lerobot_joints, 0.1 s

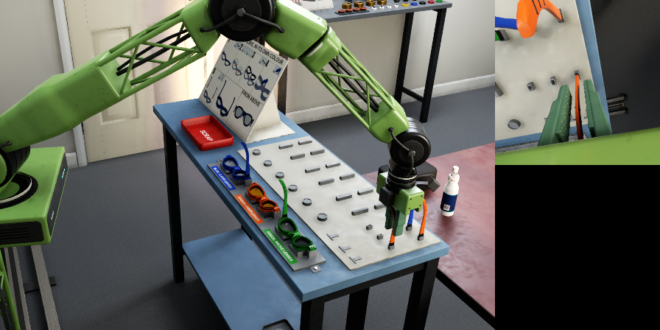R joints 13 55 80 0 45 -29, 989 -210 906, 0 0 -100, 27 -96 0, 20. Torso joints 699. Base. Camera 471 -1256 1705, 14 86 -49, 99 -15 1
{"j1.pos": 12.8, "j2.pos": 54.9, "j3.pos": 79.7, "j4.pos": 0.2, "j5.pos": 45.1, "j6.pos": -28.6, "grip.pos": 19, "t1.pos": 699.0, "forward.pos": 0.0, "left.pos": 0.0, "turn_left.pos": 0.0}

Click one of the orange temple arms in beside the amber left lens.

{"j1.pos": 12.8, "j2.pos": 54.9, "j3.pos": 79.7, "j4.pos": 0.2, "j5.pos": 45.2, "j6.pos": -28.6, "grip.pos": 1, "t1.pos": 699.0, "forward.pos": 0.0, "left.pos": 0.1, "turn_left.pos": 0.0}
